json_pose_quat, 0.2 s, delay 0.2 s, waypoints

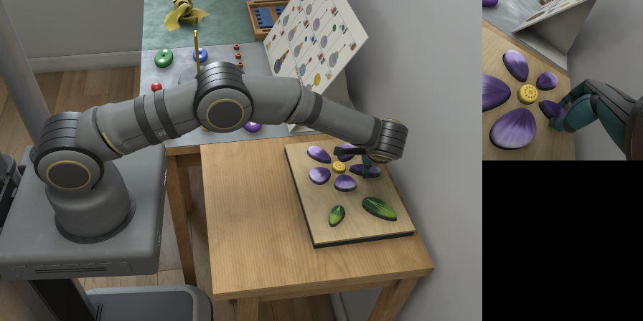R 623 143 36, 0 0 -100, 36 93 0, 16, tips 12 18 105, 12 56 105, 6 38 52. Base. Camera 314 -514 778, 3 68 -73, 100 -4 0
{"arm": {"position": [0.623, 0.143, 0.036], "rotation": [0.000, -0.183, -0.983, 0.000], "gripper": 0.016, "thumb": [0.012, 0.018, 0.105], "index": [0.012, 0.056, 0.105], "middle": [0.006, 0.038, 0.052]}, "base": [0.000, 0.000, 0.000]}

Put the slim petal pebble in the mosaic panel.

{"arm": {"position": [0.623, 0.143, 0.035], "rotation": [0.004, -0.187, -0.982, 0.000], "gripper": 0.024, "thumb": [0.012, 0.013, 0.105], "index": [0.012, 0.064, 0.106], "middle": [0.006, 0.037, 0.053]}, "base": [0.000, 0.001, 0.000]}
